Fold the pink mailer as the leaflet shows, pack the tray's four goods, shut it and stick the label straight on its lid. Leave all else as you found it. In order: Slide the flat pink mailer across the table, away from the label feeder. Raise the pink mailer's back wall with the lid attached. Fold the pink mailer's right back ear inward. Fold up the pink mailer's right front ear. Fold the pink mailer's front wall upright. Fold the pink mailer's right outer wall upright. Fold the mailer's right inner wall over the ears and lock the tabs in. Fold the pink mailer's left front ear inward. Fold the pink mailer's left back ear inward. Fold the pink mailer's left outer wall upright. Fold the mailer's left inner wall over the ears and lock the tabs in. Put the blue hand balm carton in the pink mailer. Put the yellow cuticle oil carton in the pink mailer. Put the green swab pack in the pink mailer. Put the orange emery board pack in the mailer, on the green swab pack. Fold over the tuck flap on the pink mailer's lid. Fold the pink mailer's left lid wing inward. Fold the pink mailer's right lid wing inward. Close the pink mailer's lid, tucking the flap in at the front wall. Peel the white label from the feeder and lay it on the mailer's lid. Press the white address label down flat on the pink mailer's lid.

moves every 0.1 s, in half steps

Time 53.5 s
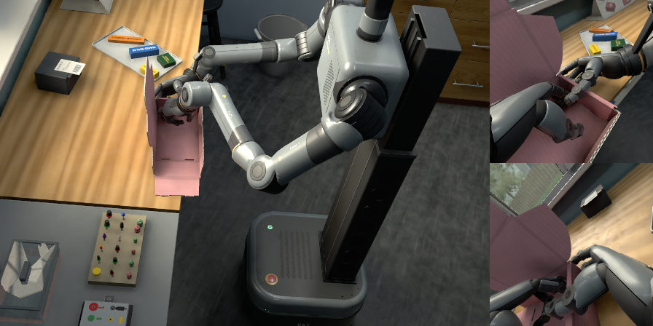C548 R474827592491523403404523515058t534494622i528593625m506543577r487540567e587790643 L489832584527594522592482466060t522472624i529394623m506398624r488468589e550783491

Rt476509501 Li500502501m500494501
Rt474510501m500501505 Li500504501m500493500
Rt473511501 Lm500492500
R508538485t473512501m500501504 L500508504i500501500m500490499
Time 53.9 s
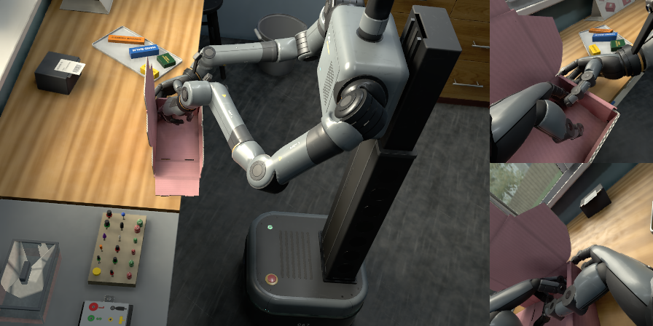C548 R474827592491523403404524515058t533494622i528593625m506543577r487540567e587790644 L489832584527594522592482466059t522472624i529398625m506396625r488468589e549783491

R506540486t474513501 L500508500i500504501m500489498
R507542487t474514501 L497508499i499507502m500489498
R507544487t474515501m500501503 Li499507502
L494508501i499505501m500498500
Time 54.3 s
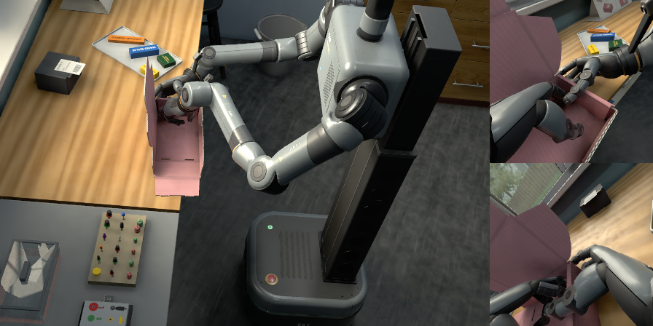C548 R474827592491523403404524515058t533494622i528593625m506543576r487540567e587790644 L490831584528593522592481464060t522472624i528404626m506386623r488468589e550783490

Rt474516501m500500502 Li500499500m500505501
Rt474516502m500500502 Li501493498m500512502
Rt474516502 Li501488497m500516503
Rt475517502m500500502 Li502484495m500516502
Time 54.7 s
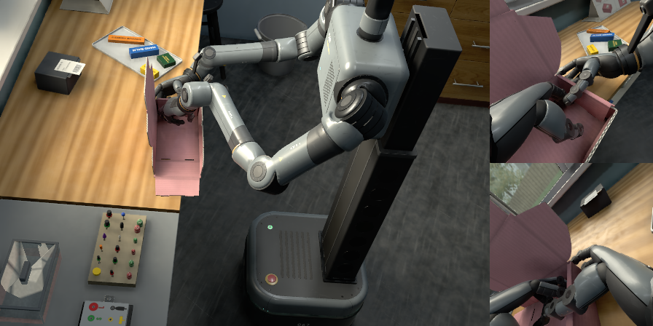C548 R474827592491524403404524515059t533493623i528593625m506544576r487540567e587789644 L490831584528593522591481464057t522472624i528404626m506394624r488468589e550783490

R507538487496496502500t475519501 L496498502496500484500i502485495m500514502e483486506
R506530486496494497500t475520501m500499501 L502488504494498470500i502485494m500506501e465470511
R505522484498492496500t476519501 L502482508494496465500i501488495m500496500e456460515
R505514484498494496500t478518501 L505476509494496465500i501488495m500489499e462464522
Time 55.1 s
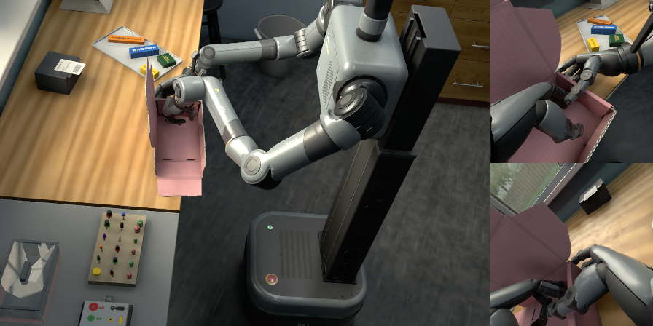C548 R474827591494525403405529513056t528497623i528593625m506545576r487540567e586788646 L491830583542589519588465468057t522472624i529394623m506403626r488468589e544778491

R505508484496494496500t480518501m500498500 L507474510494498465500i501490495m500490499
R505506484496494496500t482517500 L507476510495500469500i501494497m500494499
R504508487t484515500 L503484510499502480500i500501500
L502492508i500504502
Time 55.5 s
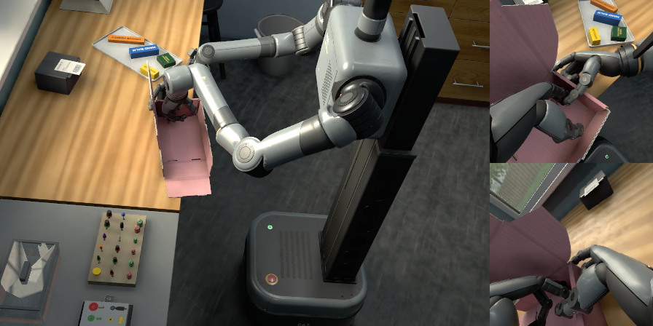C548 R474825590498524403407535510049t516503624i528593625m506543575r487540567e585787647 L493825583559579517580446473064t522472624i529390622m506393625r488468589e540774496

L501496506
Rt489510499 L500498504502502499500
Rt490509499 Li500501500
R502516495499498503500t491507499
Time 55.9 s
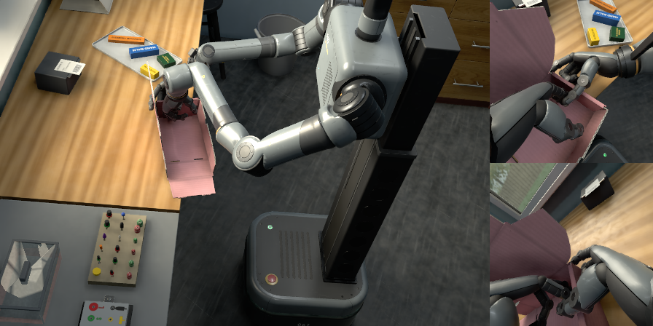C548 R475825590498524403407534510048t515504624i528593625m506543575r487540567e585787647 L493824584560578517579445473062t522472624i529394623m506393625r488468589e540773497

Rt491506499m500499500 Li500501500
Rt491505499
Rt492504499 Lt497522500i500495498
R504516496 Lt496533500i501493497
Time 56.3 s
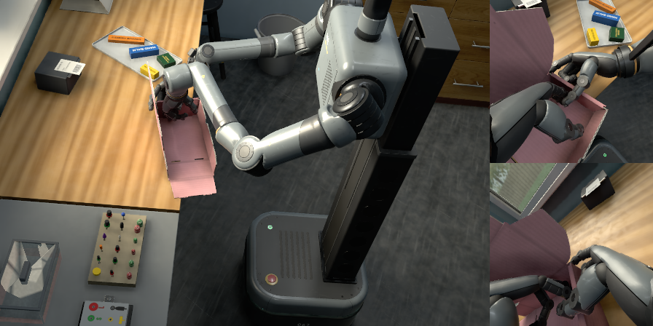C548 R474825590499524403407535510048t515503624i528593625m506543575r487540567e585787647 L493824584560578517579446472066t522477624i529395624m506393625r488468589e539773497

Rt493503500 Lt496529500i501491497
Rm500500501 Lt497521498i501490496
Rt493502500 Lt499512497
Rt494502499m500501500 Li501488495
